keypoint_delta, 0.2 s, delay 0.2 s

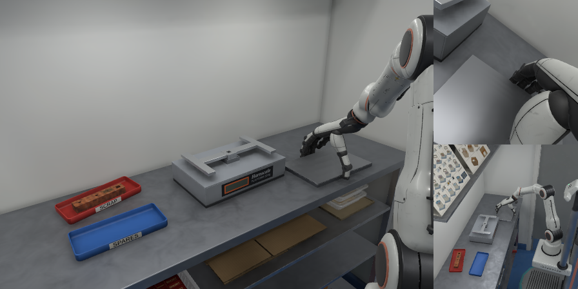R 358 518 983, -3 100 -2, -52 0 85, 136, tips 22 -21 170, 29 160 169, 6 161 169, -18 160 166, -39 151 143. Base. Camera 531, -1 40 92, 100 3 0

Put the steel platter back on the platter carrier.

R500479501500500500500500500t500551505i500468508m500488503r500494502l499504497 B500500500
